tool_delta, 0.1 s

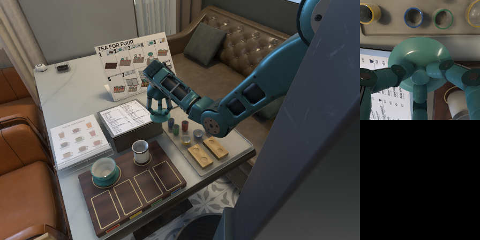R -77 579 661, 0 100 1, 4 1 -100, 19, tips 0 -17 152, 16 9 152, -15 9 151. Base. Camera 726, 1 69 72, 100 -2 0

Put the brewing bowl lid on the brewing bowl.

R466539494499500503485t500508497i490495495m509495496 B500500500
